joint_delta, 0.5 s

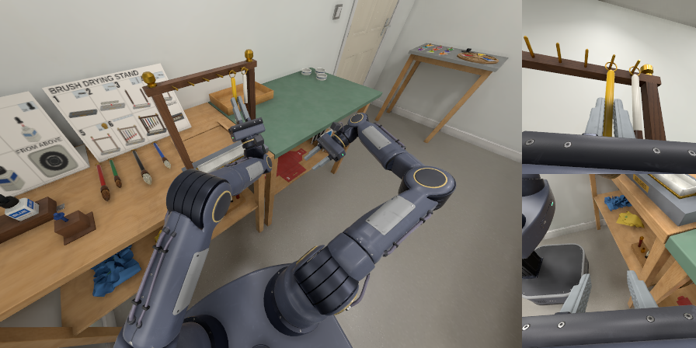R joints 79 52 75 66 -17 99 -104, 421 -431 874, 4 80 -60, 100 -1 5, 50. L joints -53 72 -13 65 32 -93 136, 580 -190 1110, 67 7 74, 10 -99 0, 11. Torso joints 370. Base. Camera 44 -35 1381, 60 -27 -75, -41 -91 0

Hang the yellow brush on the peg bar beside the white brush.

L499499503501503499500514 B500500500
